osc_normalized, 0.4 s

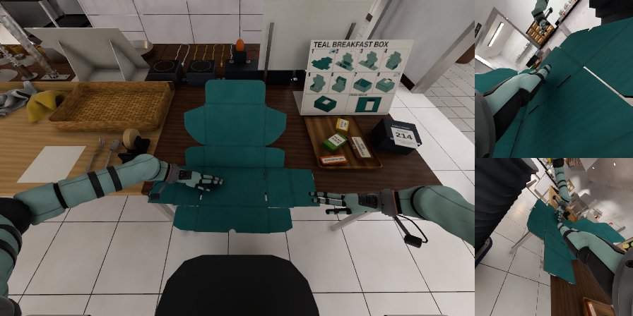R 308 -291 836, 9 22 -97, 32 92 24, 25, tips 46 87 62, 23 121 81, 4 129 86. L 416 126 761, 3 -31 -95, -8 95 -31, 19, tips 47 -87 63, 22 -120 81, 6 -117 97. Base. Head 0 47. Camera 138 -1 1351, 57 0 -82, 0 -100 0

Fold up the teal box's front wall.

[-0.463, 0.216, -0.238, 0.131, -0.036, -0.108, 0.39, 0.000, 0.000, 0.000, 0.000, 0.000, 0.000, 0.000, 0.000, 0.000, 0.114, 0.013, 0.000, -0.006, -0.003, -0.275, 0.53, 0.000, 0.000, 0.000, 0.000, 0.000, 0.000, -0.013, -0.040, -0.030, 0.000, 0.000, 0.000, 0.000, 0.000]
